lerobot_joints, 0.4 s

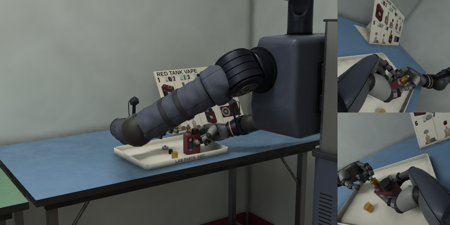R joints 43 43 -80 110 -17 -31 149, 519 -7 50, 20 88 -43, 97 -23 0, 23, tips 16 27 124, 24 65 126, 7 65 125, -10 43 56, -22 42 51. L joints 52 35 -63 65 143 -62 -15, 546 63 103, -58 -78 -25, -80 60 -1, 21, tips 15 -22 124, 15 -72 125, 6 -43 74, -10 -41 65, -21 -39 60. Torso joints 630. Base. Camera -810 1141 532, 77 -60 -21, -62 -79 -2
{"right_j1.pos": 42.8, "right_j2.pos": 43.0, "right_j3.pos": -79.9, "right_j4.pos": 110.0, "right_j5.pos": -16.8, "right_j6.pos": -30.9, "right_j7.pos": 149.2, "right_grip.pos": 24, "right_thumb_x.pos": 16.1, "right_thumb_y.pos": 27.3, "right_thumb_z.pos": 124.2, "right_index_x.pos": 24.1, "right_index_y.pos": 64.9, "right_index_z.pos": 125.8, "right_middle_x.pos": 7.2, "right_middle_y.pos": 65.5, "right_middle_z.pos": 124.6, "right_ring_x.pos": -9.8, "right_ring_y.pos": 43.0, "right_ring_z.pos": 56.0, "right_little_x.pos": -21.8, "right_little_y.pos": 42.0, "right_little_z.pos": 50.6, "left_j1.pos": 51.6, "left_j2.pos": 34.5, "left_j3.pos": -63.2, "left_j4.pos": 65.3, "left_j5.pos": 143.3, "left_j6.pos": -61.6, "left_j7.pos": -14.8, "left_grip.pos": 22, "left_thumb_x.pos": 14.9, "left_thumb_y.pos": -21.5, "left_thumb_z.pos": 124.2, "left_index_x.pos": 15.3, "left_index_y.pos": -72.5, "left_index_z.pos": 125.3, "left_middle_x.pos": 6.0, "left_middle_y.pos": -43.2, "left_middle_z.pos": 74.2, "left_ring_x.pos": -10.2, "left_ring_y.pos": -40.7, "left_ring_z.pos": 65.4, "left_little_x.pos": -21.5, "left_little_y.pos": -39.3, "left_little_z.pos": 59.8, "t1.pos": 629.6, "forward.pos": 0.0, "left.pos": 0.0, "turn_left.pos": 0.0}

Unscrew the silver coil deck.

{"right_j1.pos": 42.9, "right_j2.pos": 43.0, "right_j3.pos": -80.0, "right_j4.pos": 110.1, "right_j5.pos": -16.7, "right_j6.pos": -30.9, "right_j7.pos": 149.2, "right_grip.pos": 8, "right_thumb_x.pos": 20.3, "right_thumb_y.pos": 58.4, "right_thumb_z.pos": 112.2, "right_index_x.pos": 21.4, "right_index_y.pos": 47.0, "right_index_z.pos": 119.7, "right_middle_x.pos": 5.8, "right_middle_y.pos": 52.6, "right_middle_z.pos": 119.6, "right_ring_x.pos": -10.1, "right_ring_y.pos": 42.4, "right_ring_z.pos": 55.8, "right_little_x.pos": -21.1, "right_little_y.pos": 41.2, "right_little_z.pos": 51.3, "left_j1.pos": 44.3, "left_j2.pos": 29.4, "left_j3.pos": -54.8, "left_j4.pos": 65.2, "left_j5.pos": 138.9, "left_j6.pos": -61.6, "left_j7.pos": -11.5, "left_grip.pos": 22, "left_thumb_x.pos": 14.7, "left_thumb_y.pos": -21.7, "left_thumb_z.pos": 124.2, "left_index_x.pos": 15.2, "left_index_y.pos": -72.2, "left_index_z.pos": 125.2, "left_middle_x.pos": 5.7, "left_middle_y.pos": -43.5, "left_middle_z.pos": 73.9, "left_ring_x.pos": -10.2, "left_ring_y.pos": -40.7, "left_ring_z.pos": 65.4, "left_little_x.pos": -21.2, "left_little_y.pos": -39.4, "left_little_z.pos": 59.8, "t1.pos": 629.5, "forward.pos": 0.0, "left.pos": 0.0, "turn_left.pos": 0.0}
